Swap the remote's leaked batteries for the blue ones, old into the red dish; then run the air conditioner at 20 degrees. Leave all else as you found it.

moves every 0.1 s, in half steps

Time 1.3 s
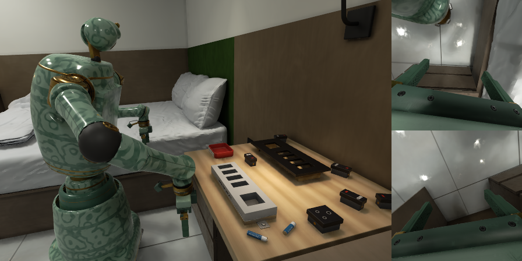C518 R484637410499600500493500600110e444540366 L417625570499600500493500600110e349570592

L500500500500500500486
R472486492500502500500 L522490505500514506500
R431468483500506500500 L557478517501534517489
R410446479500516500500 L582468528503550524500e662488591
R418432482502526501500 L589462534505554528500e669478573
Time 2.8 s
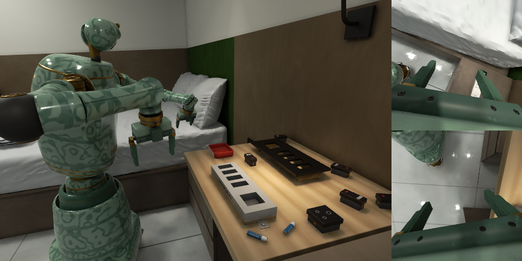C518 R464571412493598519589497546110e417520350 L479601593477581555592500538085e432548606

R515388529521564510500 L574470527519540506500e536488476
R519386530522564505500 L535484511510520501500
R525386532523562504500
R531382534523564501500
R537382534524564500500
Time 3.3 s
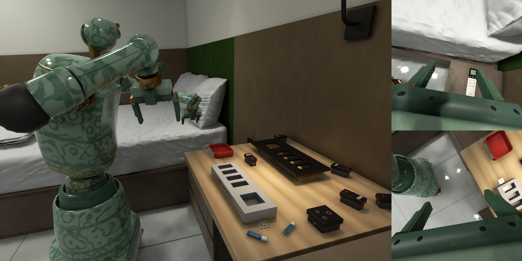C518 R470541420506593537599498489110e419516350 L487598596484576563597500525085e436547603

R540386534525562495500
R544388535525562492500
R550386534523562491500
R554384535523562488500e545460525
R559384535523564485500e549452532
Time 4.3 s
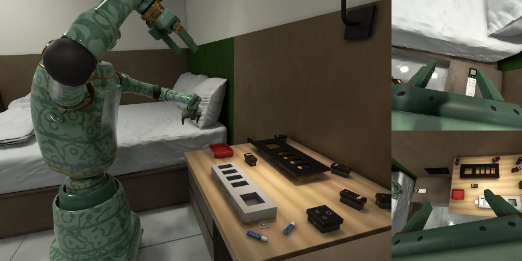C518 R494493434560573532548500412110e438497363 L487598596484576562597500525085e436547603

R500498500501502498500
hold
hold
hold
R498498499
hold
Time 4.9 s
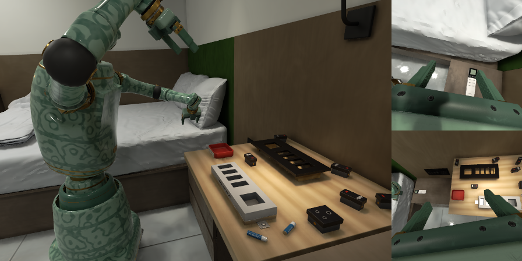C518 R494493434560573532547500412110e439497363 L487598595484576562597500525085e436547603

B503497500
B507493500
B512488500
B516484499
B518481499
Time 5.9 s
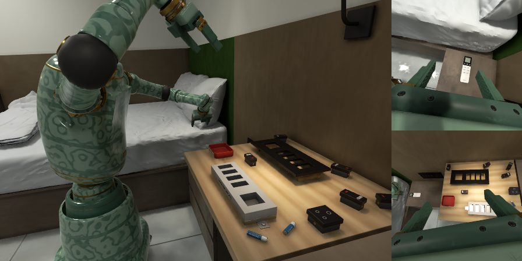C518 R511493419560573532547500412110e454497350 L503598581484576563597500525085e452547589

B509491499
B504495499
hold
hold
hold
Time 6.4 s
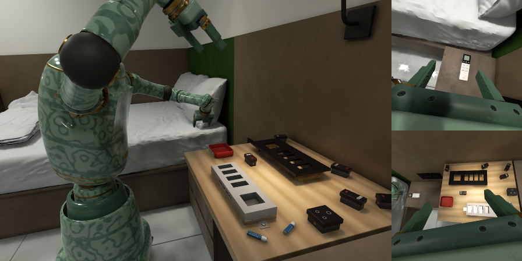C518 R512493418560573532547500412110e456497347 L505598579484576562597500525085e455547586

hold
hold
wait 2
R500508500e507510501 L500508500e507492504
R503522500e516528503 L500522500e516488509
R506540500500500503500e523546501 L500538500499500502500e521496513
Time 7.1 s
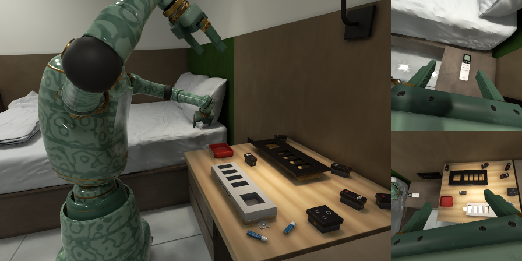C518 R513495418560573532547500412110e458499347 L505601579484576563597500525085e456546587

R504552501e524556500 L501552498e522510511
R502556501e521560497 L500556500e521520510
R500550500e520554498 L500548500500500500500e518524510
R498542499e518548500 L498540499e517524511
R497540500e518548500 L498540499e517526511
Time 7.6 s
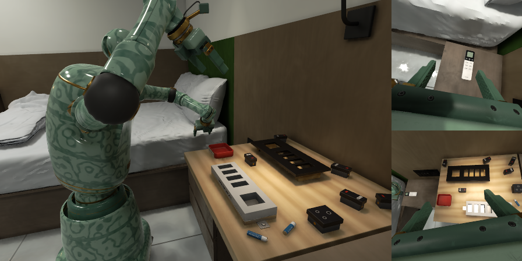C518 R514509418560574532547501412110e463514347 L505614579483576562597501525085e461551590

R497542500e520550498 L500542500e517526511
R494540500e521548500 L500540500e517524511
R493530499e521542503 L500530500501500498500e517520511
R493512499500500497500e516528503 L497514500e511506509
R493500499 L497500500e505496504
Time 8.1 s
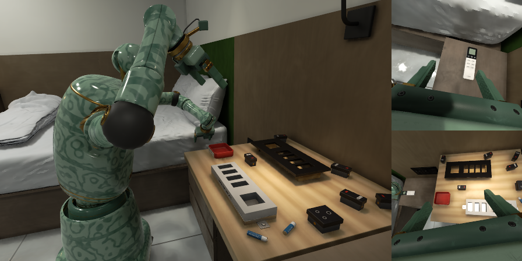C518 R513518418560573532547500412110e468526347 L505623579484576563597500525085e465556593

Le500494500
R497500500
L500502500500500500500
hold
R497498500501500498473 L508520509
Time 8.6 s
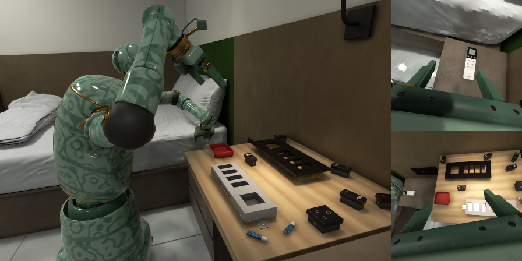C518 R512518418560573532547500412110e468525347 L505623579484576563597500525085e465555593

R500498500503500497500 L526554525
R502500501502500494460 L538582535
R502500501502500494472 L541592541498502499500
R500498500504500493461 L541592541
R500496500504500493500 L541590541
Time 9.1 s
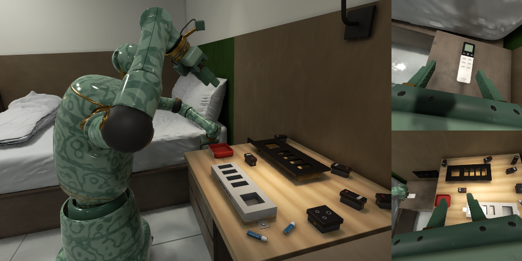C518 R513517418564569534547500412028e467527346 L514642588484577562597500525085e467568588

R500498500502500494472 L543590539
R500498500502500494500 L543592539498504499500
R497498500504500495500 L532570530
R497498500 L515534516
hold
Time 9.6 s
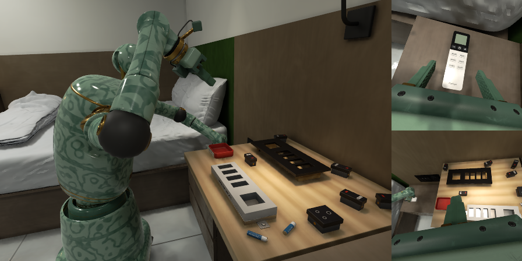C518 R513517418567565535547500412000e466529345 L523661596484577562597501524085e472579577

hold
hold
L498526512501500498500
L496552523
L496560520
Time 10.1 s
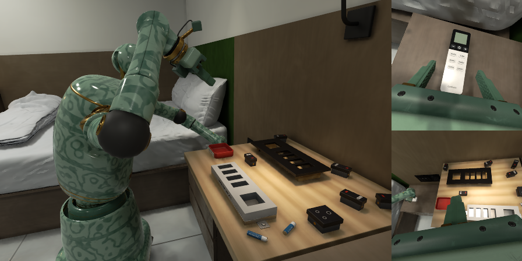C518 R513517418567565535547500412000e466529345 L522666598485577562597500524085e472582575

L497550510500500500500
L497532503
L500516500
hold
hold
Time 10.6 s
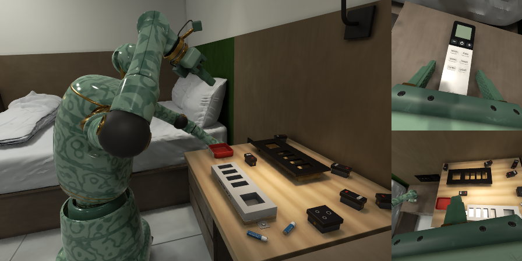C518 R513517418567566535547500412000e466529345 L522674600485577562597500524085e473587568

hold
L500500500500500500460
L500500500500500500460
L498500499500500500460
L500498500500500500490
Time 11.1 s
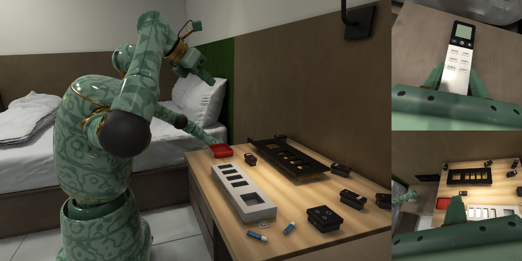C518 R513517418567566535547500412000e466529345 L522674599485577562597500524051e473587568

L499498502500500500490
L500498500501500498490
hold
hold
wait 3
L498474499501500498500e498480527
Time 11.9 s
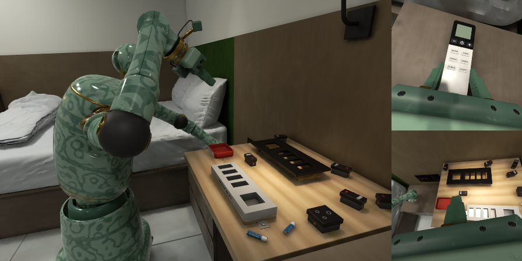C518 R513517418567566535547500412000e466529345 L522674599485577563597499524051e473587568

L498450493502500494500e490464552
L491438479509504484500e477458567
L486440464513508472500
L484440454517510465500
L482438450518510457500
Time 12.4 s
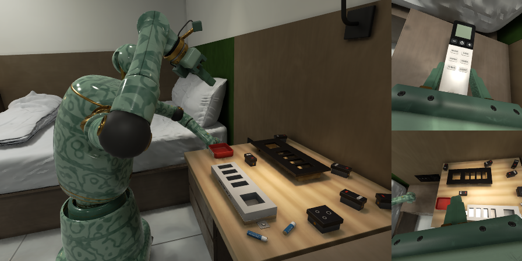C518 R513517418567566535547500412000e467529345 L520661593503572569596479518051e467578583

L481432442519514450500
L478426434518518445500
L478424431517522441500
L479426432512524439500
L479428432509526440500
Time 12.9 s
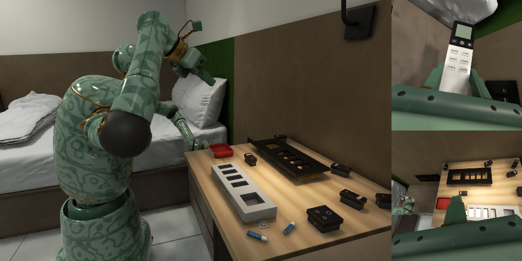C518 R513517418567566535547500412000e467529345 L515644577542553573579439499051e459578590

R498502506499500502500 L479430432507526440500e477522502
R496522536494500513500 L479434432502528439500
R491544569488502524500 L480436431499530439500
R487554589485504530500 L481440433495532441500
R486554590487504531500 L479440432490532441500
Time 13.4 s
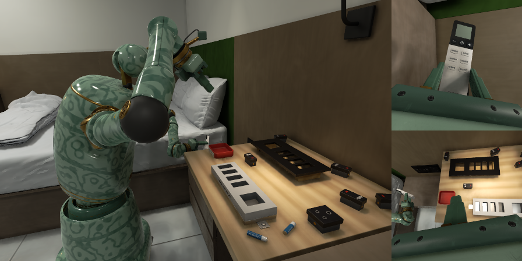C518 R512523428559575531546500411000e477523354 L510627559579518558534407483051e453584590

R486554588487502531500 L479442432486532443500
R486554588487502531500 L481444433484534444500e487524491
R486554588486502532500 L481448433480534446500e485526490
R486554588486504532500 L481450433476534448500e492526485
R486552588487504531500 L482452435472534450500
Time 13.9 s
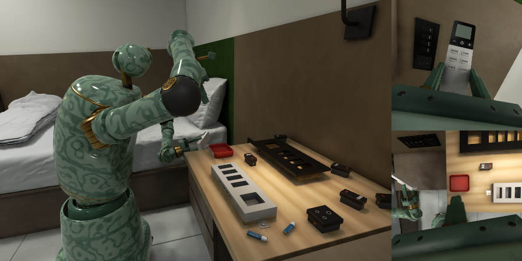C518 R508538451535592518543501410000e493518378 L505613542593482532482402497051e450590588

R486552588487502531500 L482456435469534453500
R486552588487502531500 L482458435465532454500
R486552588487502531500 L481460436463532458500
R484550586488504529500 L481462436460532461500
R484548586488504529500 L481466436456532465500
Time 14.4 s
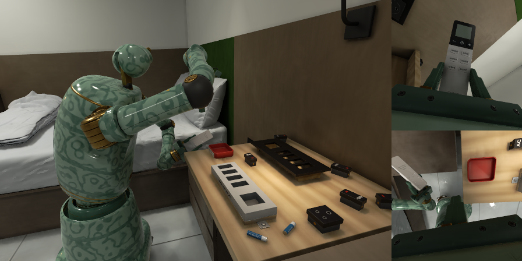C518 R504553476505600503539501408000e501520406 L499601523585450516448426542051e452598580

R485548582488502529500 L481468436454532468500
R486548575491502526500 L482472438451532471500
R484548562492502522500 L482476438450530476500
R484546549494502519500 L483480440453526481500
R483548535495502515500 L485484447456524486500
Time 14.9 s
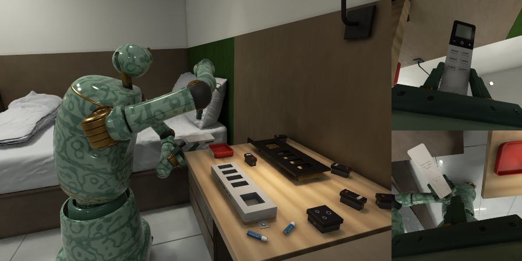C518 R500566495482598493537500407000e501527428 L495594506576438521451467581051e452608565

R481548523497500510500 L485486453458522491500
R478548510 L485488456460520492500
R477548499e510548495 L485490459462518492500e493522447
R478548492 L491496474478510495500
R481544492 L498498490493504499500
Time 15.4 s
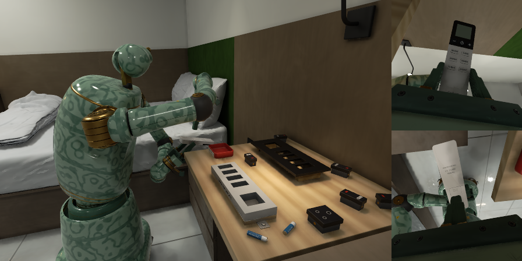C518 R495579497478597491537500407000e502538430 L492592496575441529464500593051e450615552

R488528495
hold
hold
hold
hold
R492518501500502503500
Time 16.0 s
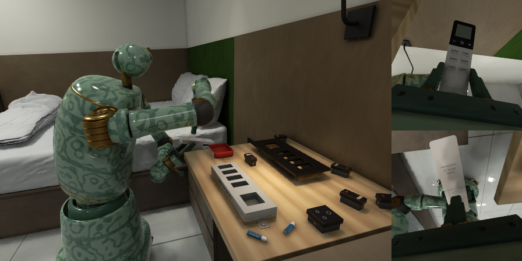C518 R493583496478597491537500407000e503541429 L492592496576441529464500593051e450614552

R487538500500504506500
R487544497
R490532497502502501500
R487514497 L497496500500500497500
R481506494 L500492500
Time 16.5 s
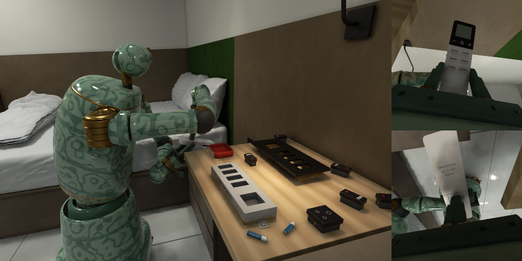C518 R491590496475597493534502406000e503547428 L491593496576441529465500593051e449615552

R480498493
R478492492
R475490492
R467490490
R462490489
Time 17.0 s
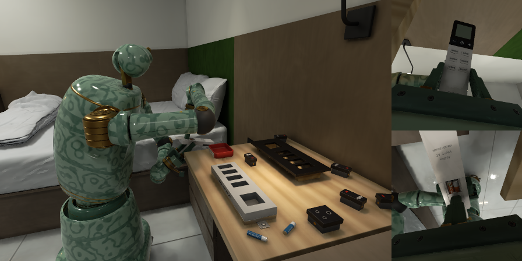C518 R484588493475597492534501406000e504547426 L491592496575441529464500593051e450615552

R461490487
R462492486
R465490489
R482482493499502504500 L500496500
R504476498498504506519
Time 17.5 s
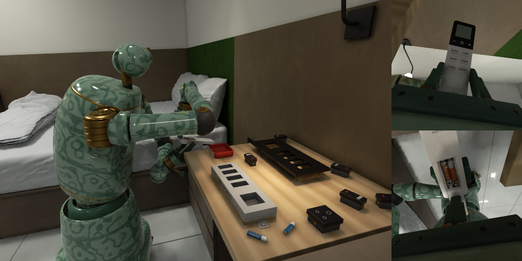C518 R478584491474596492533501406000e504548425 L492592496575441529464500593051e450615552

R524486500494514516500
R534500497489524525525
R538510496487528531500e500524497
R541510495487530531517
R541510495487530531500
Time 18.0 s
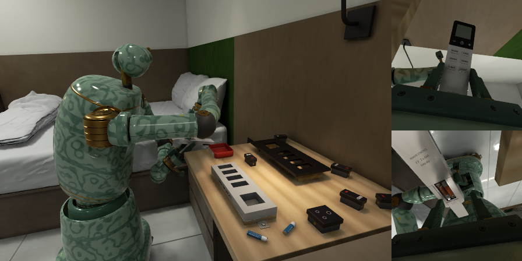C518 R487585490450586492511497401054e504550424 L492592496575441529464500593051e450614552

R539510497487528528500
R523506498491518516500
hold
R498498499500500500500
hold
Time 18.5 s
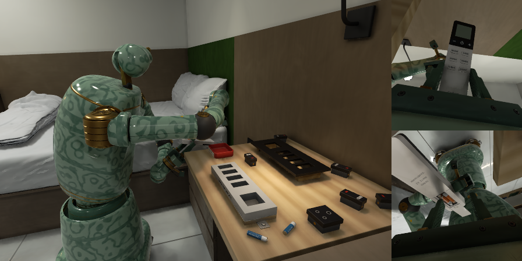C518 R492586490440580493501493400054e504552425 L492592496575441529464500593051e450614552

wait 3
R497498500
hold
R497498500
hold
hold
R497508500500498497500
R496516502501498496500
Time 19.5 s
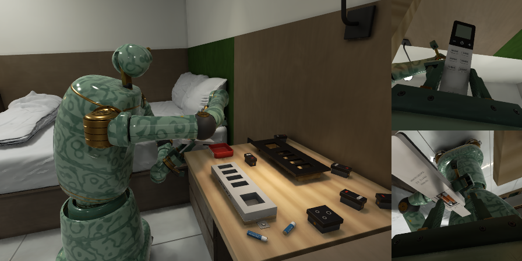C518 R491587490441580493502493400054e504552425 L492592496575441529464500593051e450614552

R493520502
R494518500
R500512500498500499500
R503510503
R503510503
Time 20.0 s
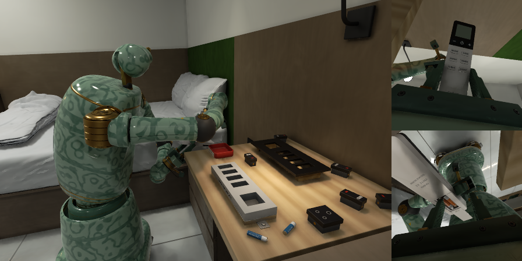C518 R491590490442581493503493400053e503553425 L492593496576442529464500593051e449615552

hold
R500508500
hold
hold
R502508501
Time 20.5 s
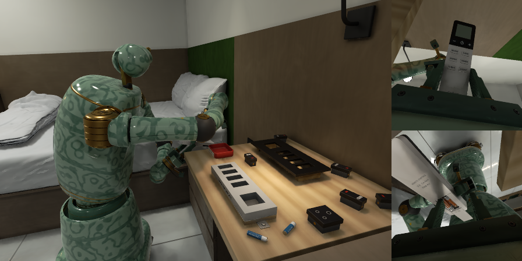C518 R491590491442581493503493400053e503553425 L492593496576442529464500593051e449615552

hold
hold
R500504500
R506486502
R509468505500498497495
